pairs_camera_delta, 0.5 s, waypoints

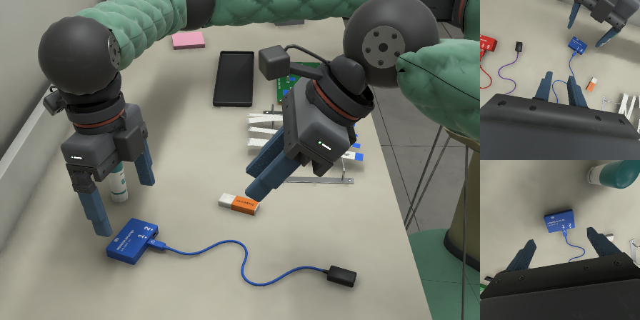R -154 54 728, 13 83 54, 37 -55 75, 100. L 21 21 618, -58 64 50, 3 -59 80, 30. Camera 560, 0 -81 -59

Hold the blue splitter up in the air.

R: position x=-3 y=+31 z=+28 rotation rx=+0.0 ry=+0.4 rz=+0.4 grip=-10 | L: position x=+0 y=+0 z=+0
